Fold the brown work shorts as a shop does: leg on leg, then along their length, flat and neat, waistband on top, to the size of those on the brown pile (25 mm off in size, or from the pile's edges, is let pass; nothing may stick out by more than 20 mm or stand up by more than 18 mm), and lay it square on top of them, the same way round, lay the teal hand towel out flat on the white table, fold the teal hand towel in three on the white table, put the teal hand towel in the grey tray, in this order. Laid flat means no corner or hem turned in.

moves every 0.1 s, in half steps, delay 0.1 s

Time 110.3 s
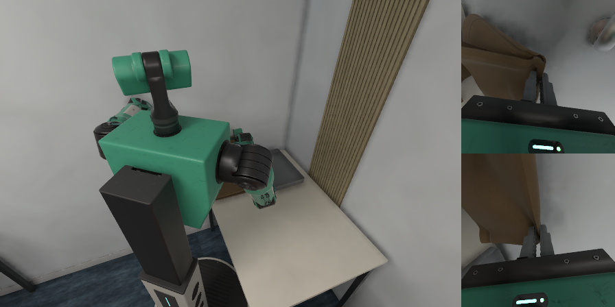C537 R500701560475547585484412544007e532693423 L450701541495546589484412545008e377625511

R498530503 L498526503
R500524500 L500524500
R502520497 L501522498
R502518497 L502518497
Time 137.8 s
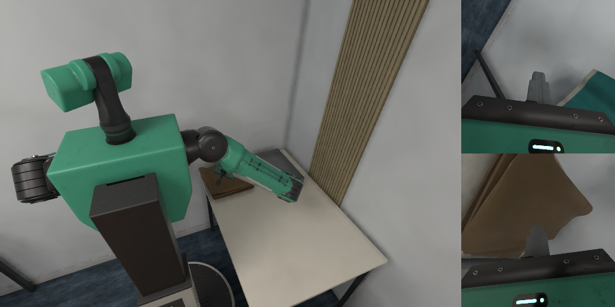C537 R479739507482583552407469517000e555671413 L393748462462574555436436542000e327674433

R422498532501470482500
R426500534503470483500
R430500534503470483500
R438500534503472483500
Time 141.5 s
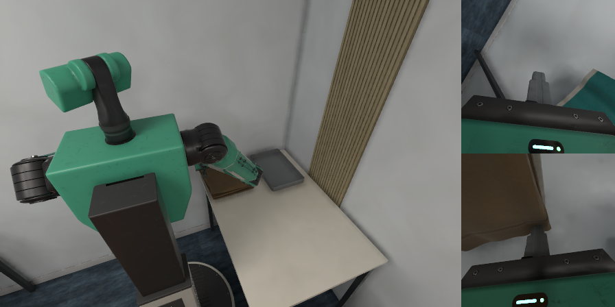C537 R444756540482586547406499465000e520686452 L393747461462574555436436542000e327674433

R502488497
R500480496
R499472493
R498468487
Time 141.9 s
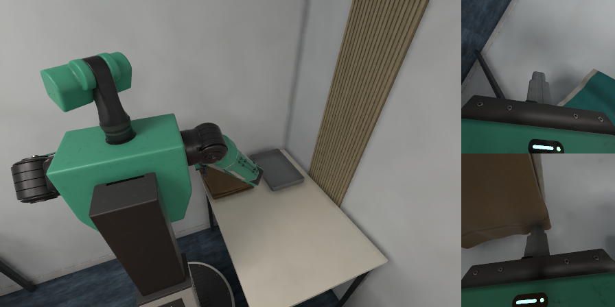C537 R445755540482587547406500465000e521686452 L393748462462574555436436542000e327674433

R497468480
R499474472
R502482464
R502490464
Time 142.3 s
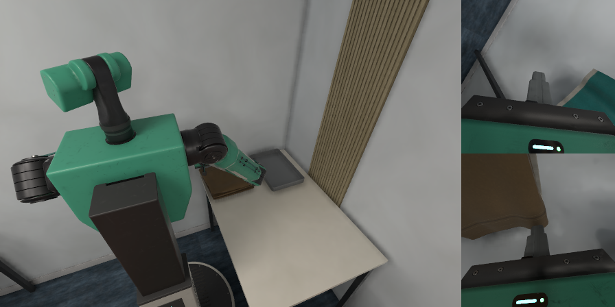C537 R445748536482587547406500466000e524685450 L393747462462574555436436542000e327674433

R503496470
R504502472
R504502477
R503502483e507496499
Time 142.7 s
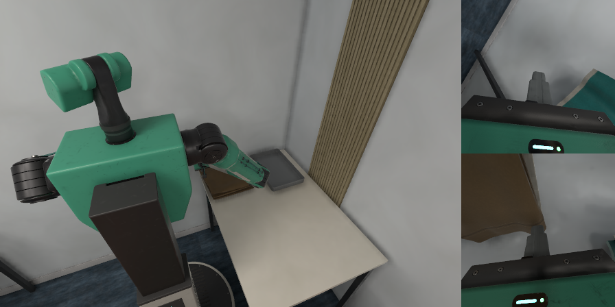C537 R445748529482587547406500466000e528685447 L393747462462574555436436542000e327674433

hold
hold
hold
R496498495502498492510
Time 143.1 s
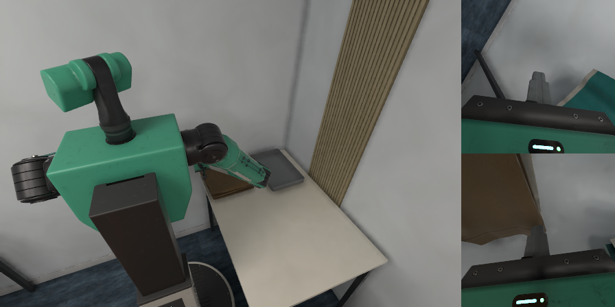C537 R446748528483587547406500466000e529684446 L393748462462574555436436542000e327674433

R492498489506498485509
R491496488508498482500
R491498488506498481504
R488498489507498479500
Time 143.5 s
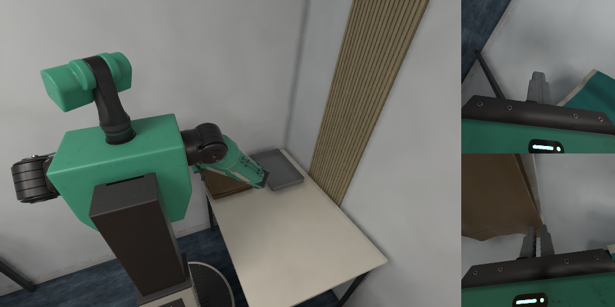C537 R445748526490586550407509465008e526686446 L393747462462574555436436542000e327674433

R488500489508496477506
R488498489509496475500
R490498490510498474505
R490500490510498474500
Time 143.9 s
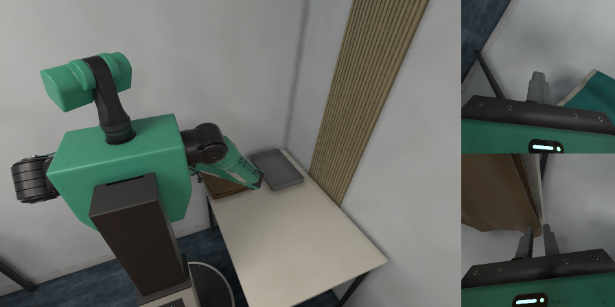C537 R443748524503584554411527463018e521688447 L393748462462574555436436542000e327674433

R490500490510496474506
R491498492511496472500
R492500493511496472506
R494500494511496472500
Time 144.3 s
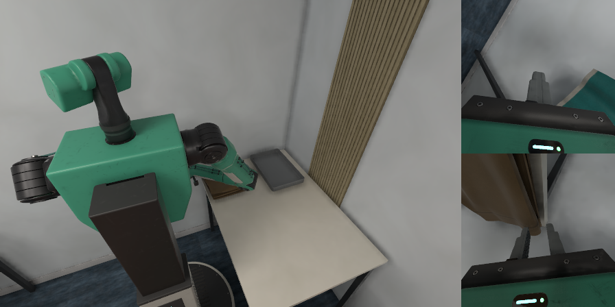C537 R441748523518577561420548464029e513691449 L393747462462574555436436542000e327674433

R497500496510496469500
R497500498510496469500
R497502501511496472504e466502515
R499504502511498472500
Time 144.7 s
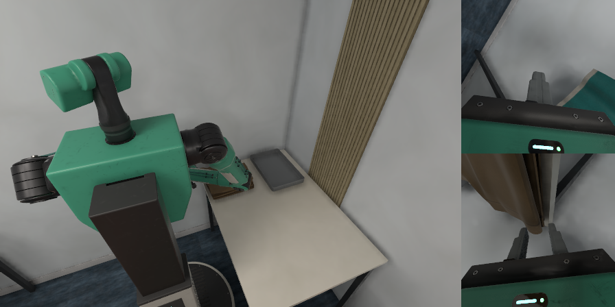C537 R440749522532566568434567466035e506693450 L393747462462574555436436542000e327674433

R498504503511498472500
R495506504509496471500
R496506507509496471504
R495508509510496474500
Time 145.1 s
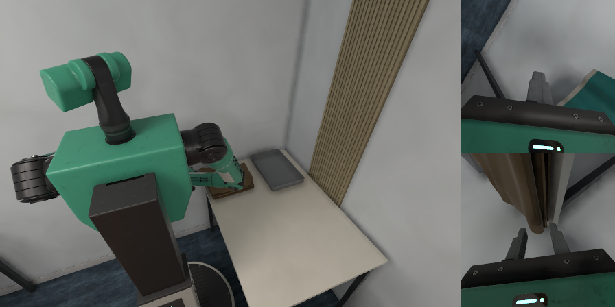C537 R439750523544552573451582471039e499694453 L393748462462574555436436542000e327674433

R495508509509496475500
R495506509509498475500
R493508508508498477504
R495508509507496479500
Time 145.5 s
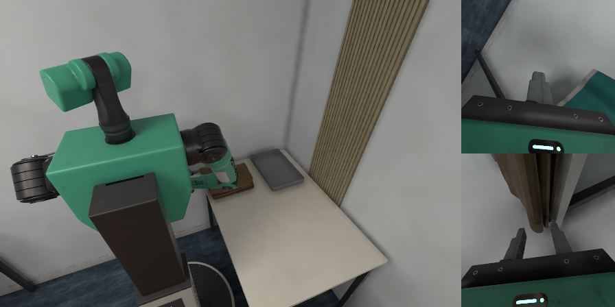C537 R438752525551537578469592476043e491694454 L393747462462574555436436542000e327674433

R495506509508496482500
R495506509508498482500
R496506507507498483500
R498502503503498490500
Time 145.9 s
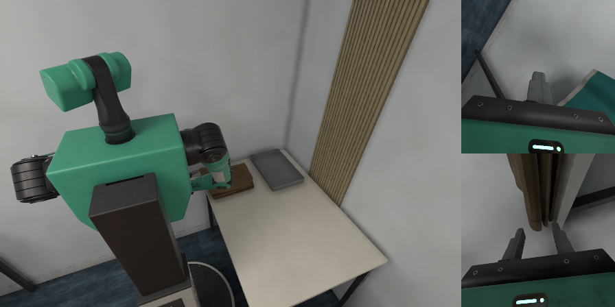C537 R437755528554524581484597481047e483695455 L393747462462574555436436542000e327674433

hold
hold
hold
hold
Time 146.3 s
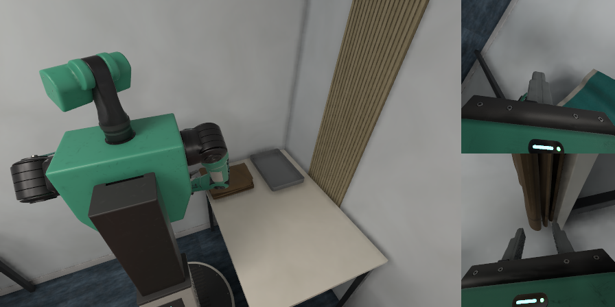C537 R437755528554521581489598483047e481695455 L393747462462574555436436542000e327674433

R502498508
R505496516500500500497
R506494522
R507494524500500500496
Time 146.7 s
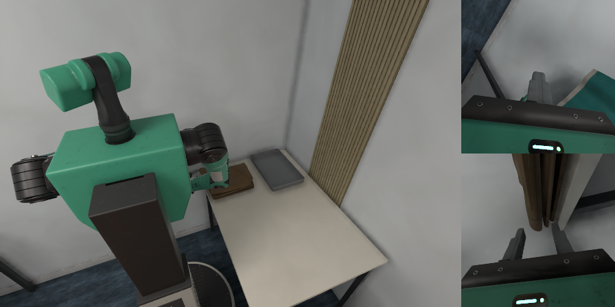C537 R437755531554521581489598483044e481694456 L393748462462574555436436542000e327674433

R508494523
R508494518
R507494516
R507494513e501492514
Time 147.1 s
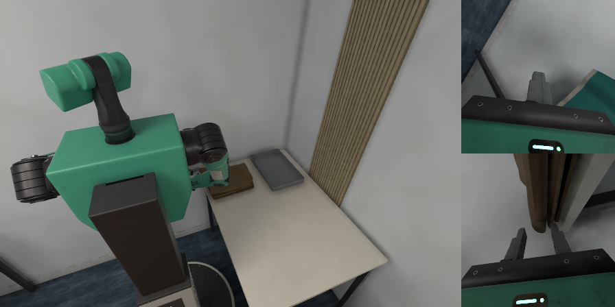C537 R439754536554521581489598483042e481693458 L393748462462574555436436542000e327674433

R506492510
R506492510500500500497
R509496509
R509496509
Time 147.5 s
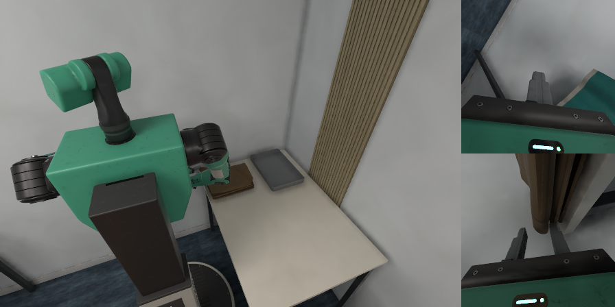C537 R440753539554521581488598482039e482692460 L393748462462574555436436542000e327674433

R509498508
R509498508
R509498508
R508498507
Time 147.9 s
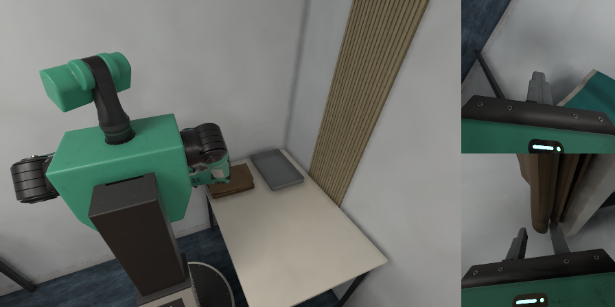C537 R442753541554521581488598482038e483691461 L393747462462574555436436542000e327674433

hold
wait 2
R501496498
R501494498
R499490497
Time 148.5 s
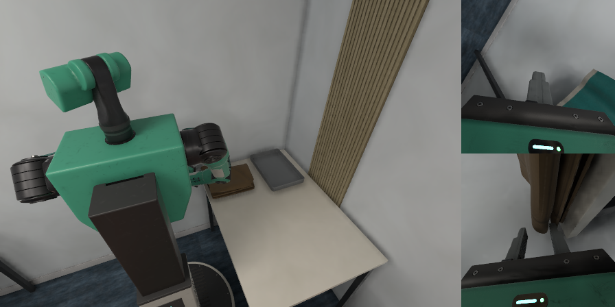C537 R442753541554521581488598482039e483691461 L393748462462574555436436542000e327674433

R499490497
hold
R501496498
R506496501
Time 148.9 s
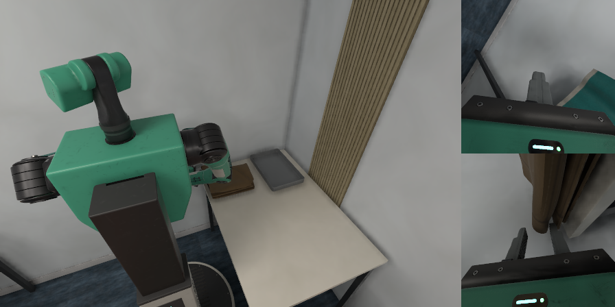C537 R443752541554521581489598482039e484691461 L393747462462574555436436542000e327674433

R510496503
R510496506
R510498506
R507498504
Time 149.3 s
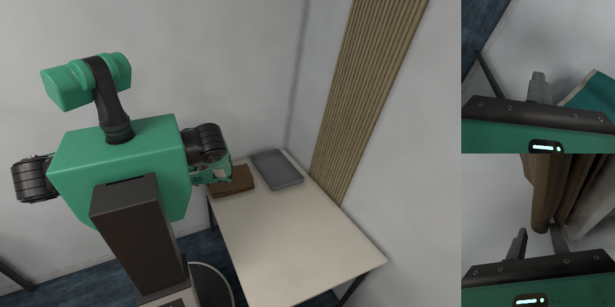C537 R444751542554521581489598482039e485691462 L393748462462574555436436542000e327674433

hold
hold
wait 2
R501500498500500500492
R499504497500500500485
